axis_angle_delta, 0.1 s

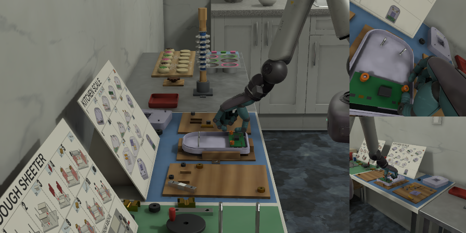R 440 103 40, 5 0 -100, 100 2 5, 12, tips 17 28 106, 17 66 107, 7 44 74, -10 40 66, -21 39 59. Base. Camera 60 1636 641, 33 -89 -33, -94 -34 -2

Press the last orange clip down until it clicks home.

position: 0.6 0.0 0.7; rotation: 0.17 0.81 0.55 0.9; gripper: 1.2; thumb: 0.0 0.0 0.0; index: 0.0 0.0 0.0; middle: 0.0 0.0 0.0; ring: 0.0 0.0 0.0; little: 0.0 0.0 0.0
